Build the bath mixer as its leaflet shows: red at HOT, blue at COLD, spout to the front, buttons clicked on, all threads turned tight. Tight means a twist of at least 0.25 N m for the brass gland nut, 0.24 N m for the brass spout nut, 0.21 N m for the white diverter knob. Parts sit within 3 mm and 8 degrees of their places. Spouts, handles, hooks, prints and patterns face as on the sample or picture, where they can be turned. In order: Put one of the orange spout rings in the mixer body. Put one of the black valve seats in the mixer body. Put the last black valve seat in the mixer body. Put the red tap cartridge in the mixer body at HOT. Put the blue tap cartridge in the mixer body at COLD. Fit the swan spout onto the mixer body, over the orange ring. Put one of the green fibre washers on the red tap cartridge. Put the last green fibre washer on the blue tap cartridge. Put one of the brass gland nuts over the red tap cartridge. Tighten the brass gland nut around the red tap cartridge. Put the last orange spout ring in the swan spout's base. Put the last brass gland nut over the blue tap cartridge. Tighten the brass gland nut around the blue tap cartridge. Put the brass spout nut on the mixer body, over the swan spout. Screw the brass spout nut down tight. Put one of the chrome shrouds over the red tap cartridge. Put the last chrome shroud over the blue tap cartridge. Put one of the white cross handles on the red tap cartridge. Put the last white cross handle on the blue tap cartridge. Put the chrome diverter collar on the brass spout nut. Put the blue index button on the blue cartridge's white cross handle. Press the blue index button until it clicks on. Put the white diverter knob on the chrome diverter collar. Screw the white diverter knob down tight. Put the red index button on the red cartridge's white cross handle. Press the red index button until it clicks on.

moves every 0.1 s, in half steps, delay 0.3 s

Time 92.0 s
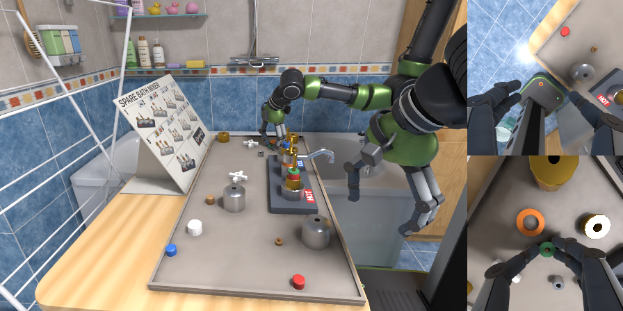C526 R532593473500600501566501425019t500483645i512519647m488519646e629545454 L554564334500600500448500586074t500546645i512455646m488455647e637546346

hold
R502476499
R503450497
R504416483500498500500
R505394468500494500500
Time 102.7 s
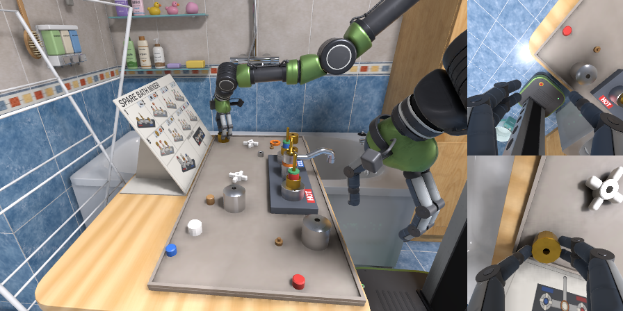C526 R487590495500600500536500407038t500472645i512528647m488528646e577518465 L554564334500600500448500586074t500546645i512455646m488455647e637546346

hold
R504494499
R507474491500494500500
R512452480500488500500
R522428451501476502500
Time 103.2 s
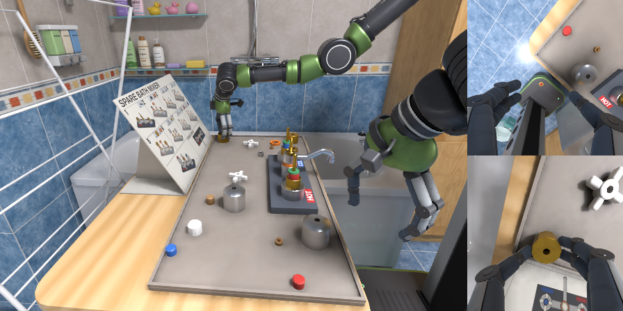C526 R487590495500600500536500407038t500473645i512528646m488528646e577518465 L554564334500600500448500586074t500546645i512455646m488455647e637546346

R535414418501464502500
R551414386500454500500t500513497i500488497m500490498
R559418368500448500500t500514496i500487497m500489498
R564426355500444500500t500516495i500486496m500488497
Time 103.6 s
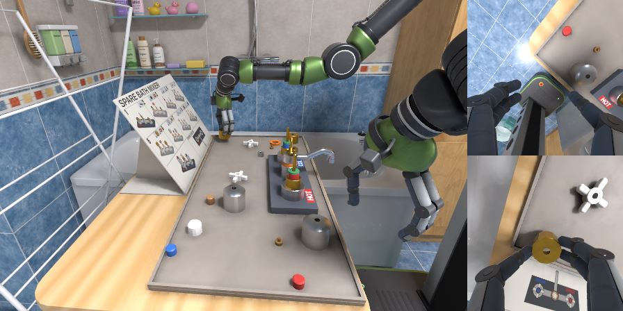C526 R489582490500600500544500410038t500473645i512528647m488528646e583524462 L554564334500600500448500586074t500546645i512455646m488455647e637546346

R567432350500442500500
R568438348500440500500
R568444348499440498500
R562454360499444498500
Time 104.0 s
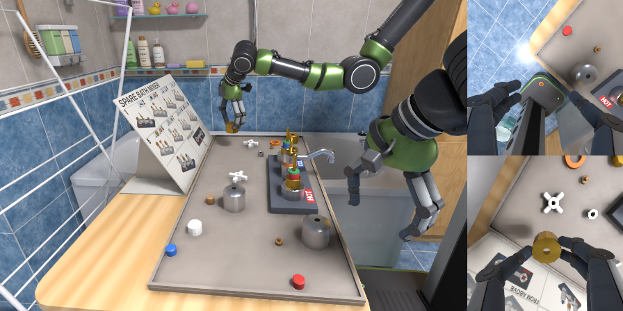C526 R498570469499600500567501426037t500474645i512528646m488527646e595532454 L554564334500600500448500586074t500546645i512455646m488455647e637546346

R554468379499450498500
R539488412499462498500
R526506445499474498500
R513510472
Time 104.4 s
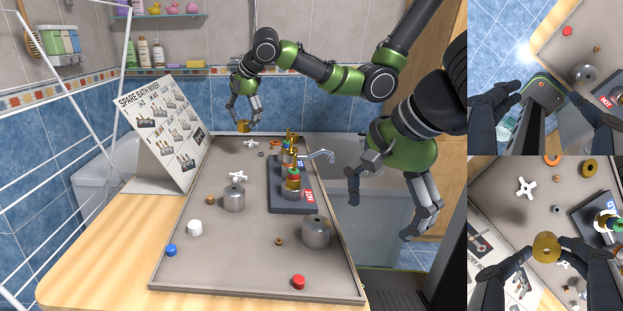C526 R507563447499600501586501449037t500474645i512528646m488528646e603537448 L554564334500600500448500586074t500546645i512455646m488455647e637546346

hold
R503502497498498501500
hold
hold
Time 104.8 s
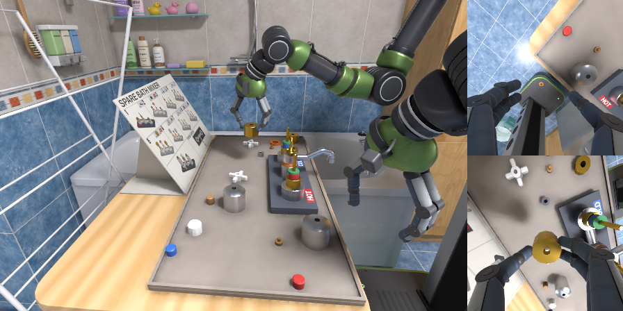C526 R510563440500600501591500459037t500474645i512528646m488527646e606538447 L554565334500600500448500586074t500546645i512455646m488455647e637546346

hold
hold
R503500501
Re503490501 Le502488499
Re504484500 Le505482502
